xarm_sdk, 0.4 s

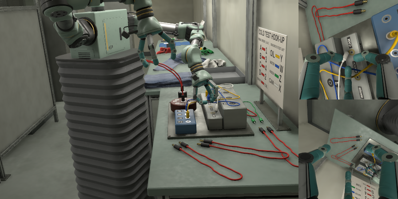R 476 -292 365, 26 -4 -97, -32 94 -13, 100, tips 0 -58 147, 50 29 147, -50 29 146. L 566 26 115, 47 -29 -83, -77 -60 -23, 29, tips 0 22 133, 20 -11 132, -20 -11 132. Base. Camera 971 -1270 561, -46 84 -29, 88 46 -8
right.set_servo_cartesian([476.3, -292.0, 364.9, -172.4, 13.1, -159.3])
right.set_gripper_position(597)
right.move_thumb(0.0, -58.2, 146.9)
right.move_index(49.7, 28.8, 146.7)
right.move_middle(-50.3, 29.1, 146.3)
left.set_servo_cartesian([565.6, 25.9, 115.5, -164.8, -30.5, -59.9])
left.set_gripper_position(175)
left.move_thumb(0.0, 22.4, 132.6)
left.move_index(19.8, -11.3, 132.5)
left.move_middle(-19.5, -11.4, 132.2)
base.move(0.0, 0.0, 0.0)

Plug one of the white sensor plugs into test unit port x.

right.set_servo_cartesian([476.2, -291.7, 365.0, -172.4, 13.1, -159.2])
right.set_gripper_position(600)
right.move_thumb(0.0, -58.1, 146.9)
right.move_index(49.9, 29.0, 146.7)
right.move_middle(-50.4, 29.1, 146.3)
left.set_servo_cartesian([570.0, 16.9, 96.5, -157.2, -41.0, -60.0])
left.set_gripper_position(130)
left.move_thumb(0.0, 19.1, 131.1)
left.move_index(14.1, -8.7, 130.0)
left.move_middle(-14.3, -8.8, 129.8)
base.move(0.0, -0.1, 0.0)
